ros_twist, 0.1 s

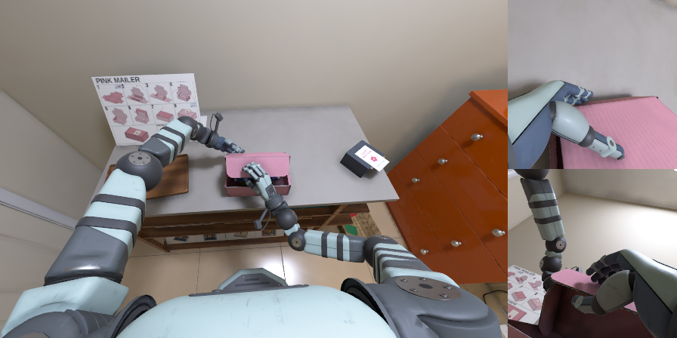R 467 -2 956, 72 67 -16, 24 -2 97, 36, tips 13 15 104, 17 64 105, 3 63 105, -10 68 102. L 609 10 906, -42 -85 -31, -62 2 78, 81, tips 13 10 103, 18 -88 105, 3 -89 105, -9 -92 101. Base. Head -4 56. Camera 124 -5 1497, 56 -4 -83, -7 -100 0

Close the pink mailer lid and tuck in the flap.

right_twist: {linear: {x: -0.034, y: 0.001, z: -0.061}, angular: {x: 0.07, y: 0.42, z: -0.08}}
right_gripper: {position: 0.036}
right_thumb: {thumb_x: 0.000, thumb_y: 0.000, thumb_z: 0.000}
right_index: {index_x: 0.000, index_y: 0.000, index_z: 0.000}
right_middle: {middle_x: 0.000, middle_y: 0.000, middle_z: 0.000}
right_ring: {ring_x: 0.000, ring_y: -0.016, ring_z: -0.008}
left_twist: {linear: {x: -0.020, y: -0.024, z: -0.013}, angular: {x: 0.26, y: -0.38, z: -0.30}}
left_gripper: {position: 0.080}
left_thumb: {thumb_x: 0.000, thumb_y: 0.000, thumb_z: 0.000}
left_index: {index_x: 0.000, index_y: 0.000, index_z: 0.000}
left_middle: {middle_x: 0.000, middle_y: 0.000, middle_z: 0.000}
left_ring: {ring_x: 0.000, ring_y: 0.000, ring_z: 0.000}
cmd_vel: {linear: {x: 0.000, y: 0.000}, angular: {z: 0.00}}
head: {pan: 0.00, tilt: 0.00}
